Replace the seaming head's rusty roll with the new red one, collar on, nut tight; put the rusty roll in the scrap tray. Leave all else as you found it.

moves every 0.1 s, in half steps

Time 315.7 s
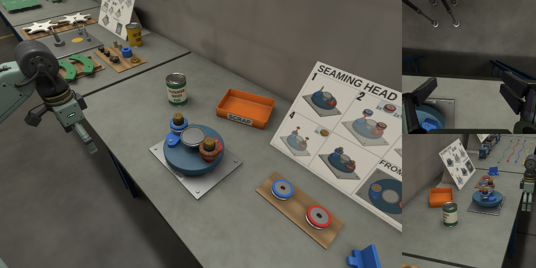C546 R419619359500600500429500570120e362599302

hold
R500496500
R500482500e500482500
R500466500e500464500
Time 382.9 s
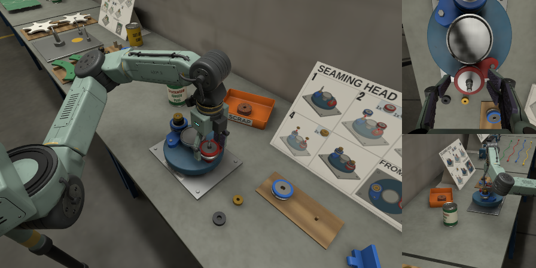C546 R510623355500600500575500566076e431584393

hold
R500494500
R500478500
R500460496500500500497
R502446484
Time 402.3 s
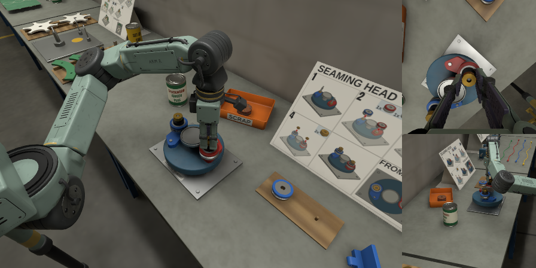C546 R510614355500600500487500401028e433582392

R500500500
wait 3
R500500500500500500514
R500500500500500500512
hold
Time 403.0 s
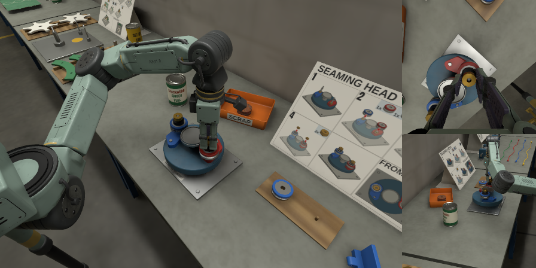C546 R510614355500600500486500401033e433582392

hold
R500500500500496500500
R500502500500462500500
R500504500501418502500e483464489
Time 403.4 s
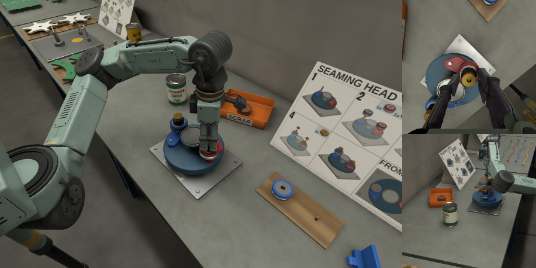C546 R510614355500600500497500400040e432581392

R500504500501390502500e476448483
R500500500500384500500e475446480
R500498500499384498500e482464486
R500498500499384498500e491482493
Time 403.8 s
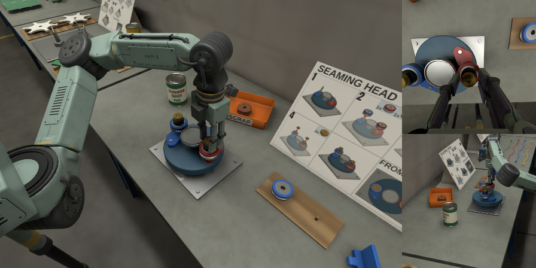C546 R510614355500600500571500430040e428571388

R500500500500384500500e498500501
R500502500500384500500e500500500
R500500500500382500500e497498499
R500500500500380500500e501502502
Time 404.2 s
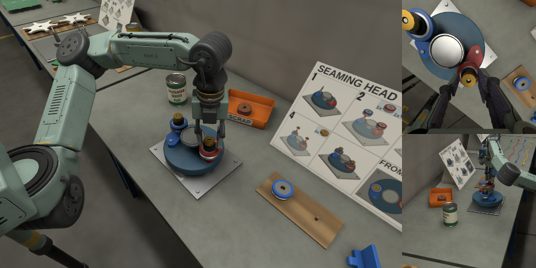C546 R510614355500600500600500496040e428570388

R500500500500382500500e503508503
R500500500500382500500e499498498
R500500500500384500500e499498498
R500498500500384500500e500500500
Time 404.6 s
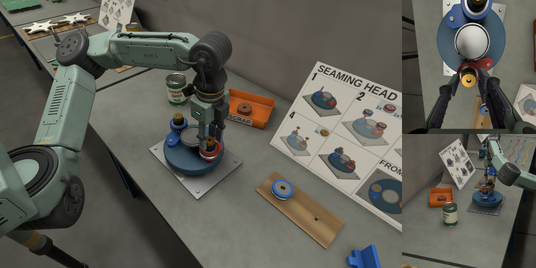C546 R510614355500600500560500580040e428570388

R500500500500384500500e500500500
R500500500500384500500e501506504
R500500500500384500500e500498500
R500500500500382500500e497496499
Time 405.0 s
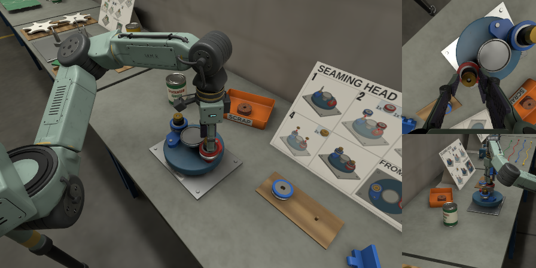C546 R510614355500600500490500600040e428571388

R500498500500382500500e501502502
R500498500500382500500e501506504
R500500500500382500500e500500500
R500500500500382500500e499498498
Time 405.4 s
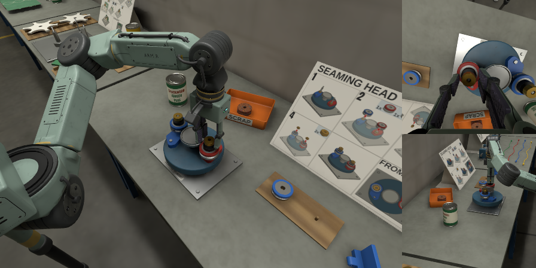C546 R510614355500600500413500550040e428570388

R500500500500382500500e497498499
R500500500500382500500e500500500
R500500500500382500500e496490495
R500498500500384500477e496490495
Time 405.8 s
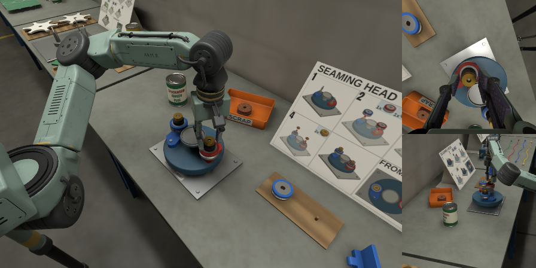C546 R510614355500600500406500467040e428569388

R500498500500422500500
R500500500500466500500
hold
hold
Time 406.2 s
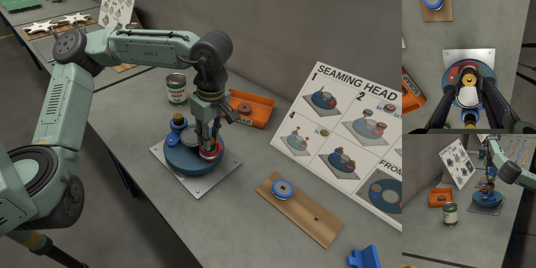C546 R510614355500600500423500436029e427568387

hold
R500500500500504500500
R500500500500540500500
R500500500500584500500
